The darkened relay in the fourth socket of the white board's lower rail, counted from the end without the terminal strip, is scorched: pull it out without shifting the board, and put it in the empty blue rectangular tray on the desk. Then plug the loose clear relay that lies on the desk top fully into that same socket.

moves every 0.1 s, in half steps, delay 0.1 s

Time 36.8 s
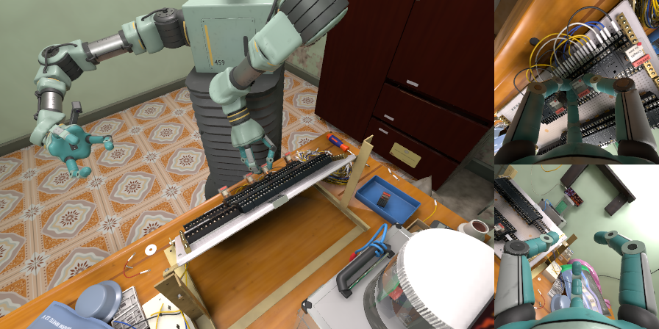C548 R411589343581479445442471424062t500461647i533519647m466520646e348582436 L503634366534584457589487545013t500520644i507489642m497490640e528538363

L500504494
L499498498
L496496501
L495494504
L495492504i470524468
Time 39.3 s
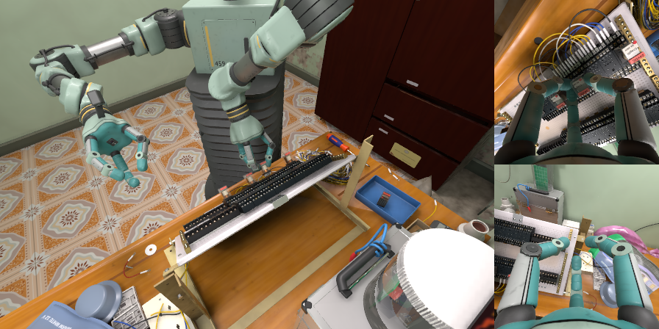C548 R444584323560524424421534449029t500480647i520512647m479512646e358577416 L502632367532585459589488545014t500521646i507489642m498490641e529536364

R591498475556524492500t500505500i496497500m504498500 L500500497501498502500
R594506481556524495500t500505500i496498500m504498500
R596506484554522493500t500505500i495498500m504498500 L500504497504498502500
R599506490554522493500t500505500i495498500m504498500
R598506495556522492500t500505500i495497500m504498500
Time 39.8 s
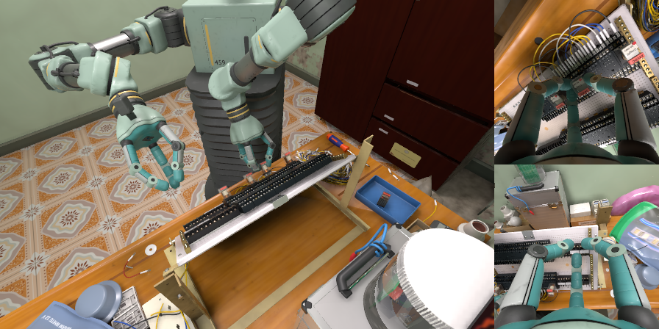C548 R464585319550552430418555482016t500487647i514508647m484509646e375569397 L503632367532586460588489546014t500521646i507489642m498490641e529536364

R598506501554522493500t500505500i495497500m504498500 L500504497501500502500
R597508507554522493500t500505500i495497500m504498500 L500504497501500502500
R598510511554522493500t500505500i495497500m504498500 L500504497503500503500
R597510515556522492500i495497500m504497500
R595510519556522492500i495497499m504497500
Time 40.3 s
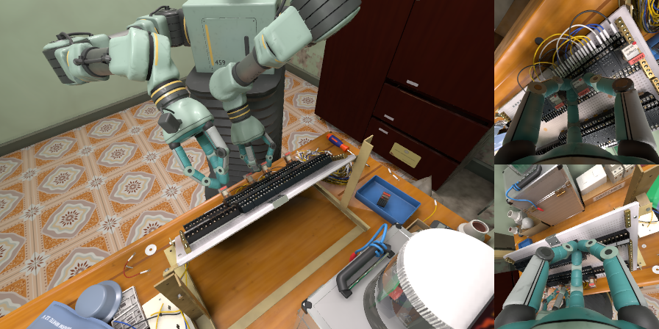C548 R485587320544574449422560520003t500494647i508505648m490506647e398560384 L503632366531587462588489546014t500521646i507489642m498490641e531536364

R592510525554522493500m504497500 L499502498501498502500
R590510529554522493500m505497499
R584510531552520493500t500503499i496497498m502499499 L497502497504498502500
R577514529549520493500t500506497i493495496m505497497
R565524521539516493500
